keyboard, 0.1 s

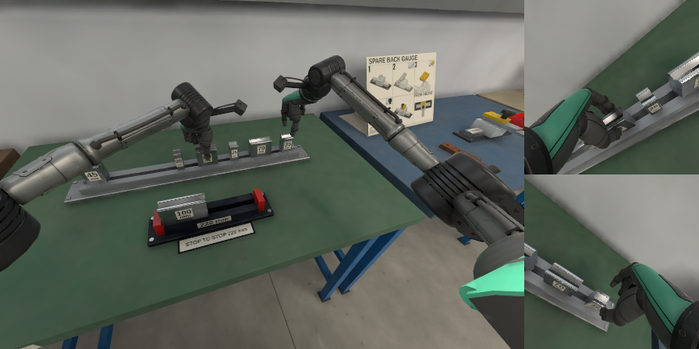R 100 326 584, -1 100 1, -32 -1 95, 29, tips 15 16 124, 15 77 126, 7 43 74, -10 40 66, -22 39 59. L -149 372 500, 0 100 1, 32 1 -95, 24, tips 15 -26 124, 23 -65 126, 6 -65 125, -10 -40 59, -21 -40 54. Base. Camera 444, 3 67 74, 100 -5 0

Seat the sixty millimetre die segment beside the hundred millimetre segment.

L> r4 x15 little 0 0 -1
